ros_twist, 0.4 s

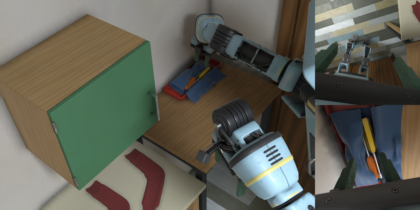R 142 -851 110, 6 -13 -99, -48 86 -14, 44. L 430 -31 414, -1 0 -100, 0 -100 0, 110. Base. Camera 747 514 1266, -19 -70 -69, -94 34 -8

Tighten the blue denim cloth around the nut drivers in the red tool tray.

right_twist: {linear: {x: 0.004, y: -0.009, z: -0.009}, angular: {x: -0.01, y: -0.01, z: 0.00}}
right_gripper: {position: 0.044}
left_twist: {linear: {x: 0.000, y: 0.000, z: 0.000}, angular: {x: 0.00, y: 0.00, z: 0.00}}
left_gripper: {position: 0.110}
cmd_vel: {linear: {x: 0.000, y: 0.000}, angular: {z: 0.000}}
